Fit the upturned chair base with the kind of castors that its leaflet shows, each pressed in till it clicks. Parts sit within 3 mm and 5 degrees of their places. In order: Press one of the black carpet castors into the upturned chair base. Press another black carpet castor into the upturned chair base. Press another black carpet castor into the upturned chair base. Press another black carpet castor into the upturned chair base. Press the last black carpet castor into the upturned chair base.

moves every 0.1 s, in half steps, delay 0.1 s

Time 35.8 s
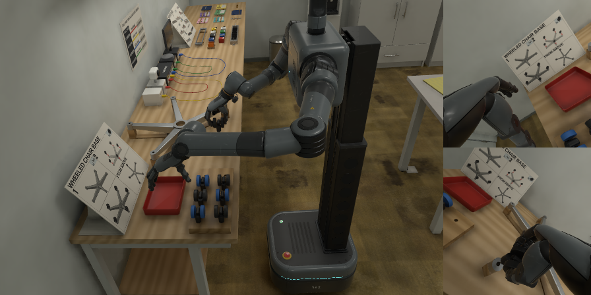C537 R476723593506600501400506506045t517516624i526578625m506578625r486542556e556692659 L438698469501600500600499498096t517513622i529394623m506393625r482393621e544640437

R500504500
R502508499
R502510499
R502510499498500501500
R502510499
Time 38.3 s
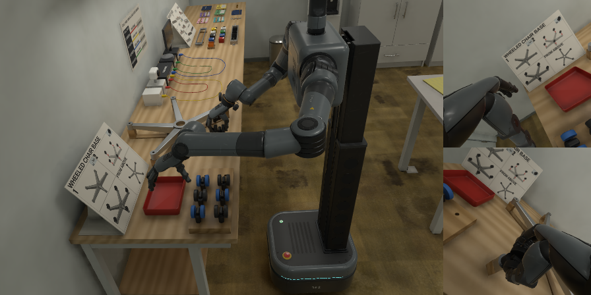C537 R477733593506600500400506506045t517516623i526577625m506577625r486542556e559693659 L438699469501600500600499498096t517513622i529394623m506393625r482393621e544640437

R500500500
hold
R502496499
R502494499
hold
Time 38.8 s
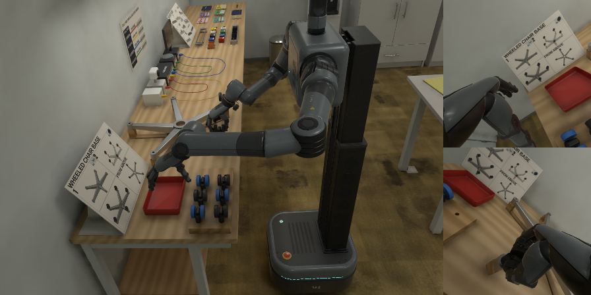C537 R477733593506600500400506506045t517516623i526578625m506578625r486542556e559693659 L438699469501600500600499498096t517513622i529394623m506393625r482393621e544640437

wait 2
R502498499t502520496i499489498m500489497
R502500499t500502500i500499500m500499500
Rt500499500i500501500m500501500
Rt500499500i500501500m500501500
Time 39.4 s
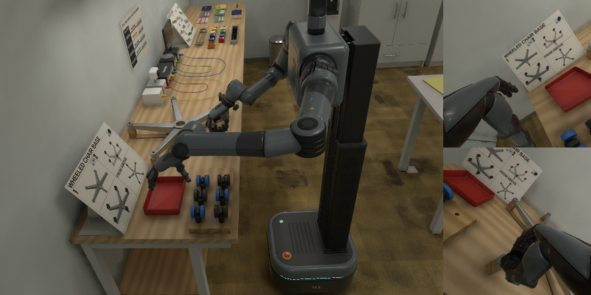C537 R477733593505600500400505506047t516515623i526579625m506579625r486542556e559693659 L438698469501600500600499498096t517513622i529394623m506393625r482393621e544640437

Rt500498500i500502500m500502500
R500498500t500498500i500502500m500502500
R500488500t500491500i501508500m500507500r500499503
R500474500t500490500i501510500m500510500r500499505
R501456502t500493500i501507500m500507500r500500507
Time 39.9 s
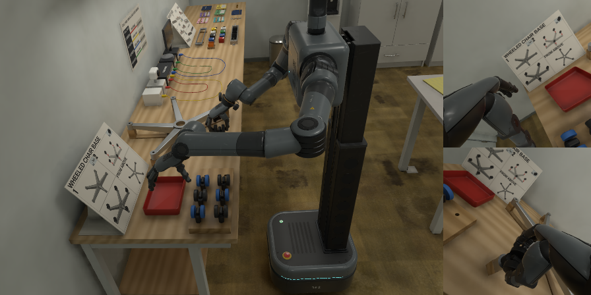C537 R477732593505600500400505506054t516512624i527583625m506582625r487542557e559693659 L438699469501600500600499498096t517513622i529394623m506393625r482393621e544640437

R501444502i500502500m500503499r500499506
R500446500r500499505
R500454500i500499500r500499504
R500472500
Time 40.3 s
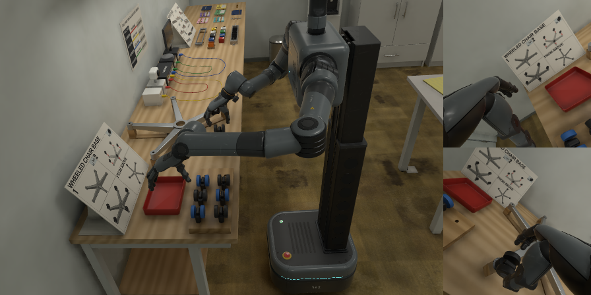C537 R477723593505600500400505506068t516505624i527589625m506589625r487541564e557692659 L438698469501600500600499498096t517513622i529394623m506393625r482393621e544640437

hold
hold
hold
B501500503
B504500512
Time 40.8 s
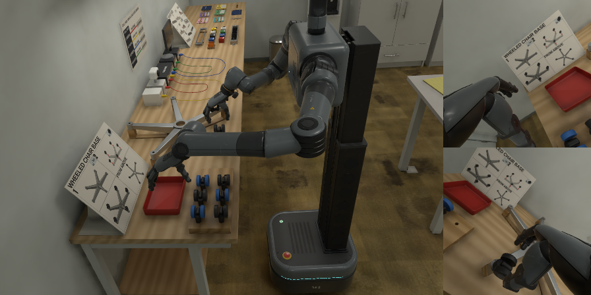C537 R477718593505600500400506506068t516504623i527589625m506589624r487541567e555692659 L438699469501600500600499498096t517513622i529394623m506393625r482393621e544640437

B508500526
R497500499 L499502496 B512500540
R497500497 B515501551
R498500494 L501502496 B519501561
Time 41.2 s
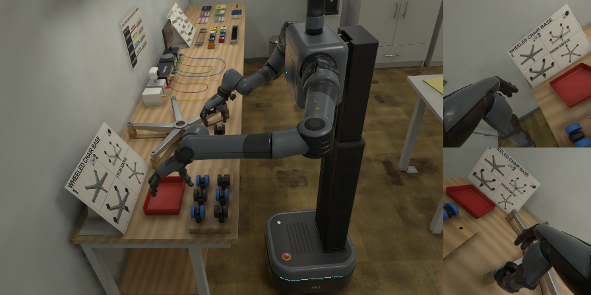C537 R473718588505600500400505502068t516504623i527589625m506589624r487541567e546692656 L441698462500600500600500503096t517513622i529394623m506393625r482393621e549640435

R501500496500498500500 L501500497 B521501568
B523502573
L502500499 B524502576
B524502578
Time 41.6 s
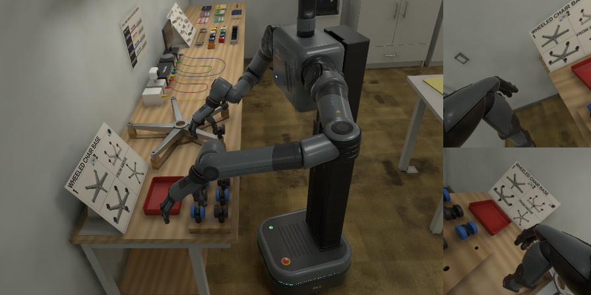C537 R461718562505600501402505480068t516504623i527589625m506589624r487541567e519692646 L455698432501600500597499524096t517513622i529394623m506393625r482393621e566640429

R499500498 B523502574
B522502571
B520502564
B518501555
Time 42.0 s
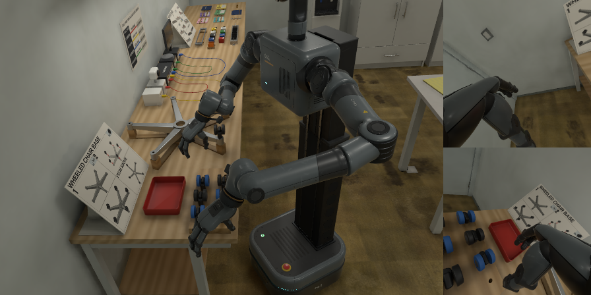C537 R454718536505600502408506460068t516505623i527589625m506589624r487541567e492692627 L475699407500600500590499543096t517513622i529394623m506393625r482393621e587640426

L499498503 B515501544
B511501532
R499500504 B506501520
L499498503
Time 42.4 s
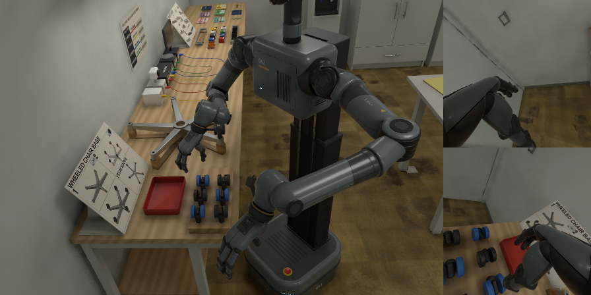C537 R452718514505600503416506447068t516505623i527589625m506589624r487541567e477692613 L493699391500600501582499557096t517513622i529394623m506393625r482393621e599640427

R502498506500502500500 L499498504
L499498504
hold
hold
